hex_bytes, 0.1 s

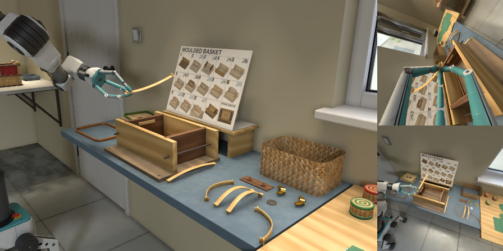R -223 234 1227, 85 27 -44, -13 94 31, 0, tips 0 -9 199, 4 3 199, -4 4 199. Base. Camera 483, 0 28 96, 100 0 0

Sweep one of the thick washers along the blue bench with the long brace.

7C479A87C7DD8466E4F7D800800800800800800800800800800800800
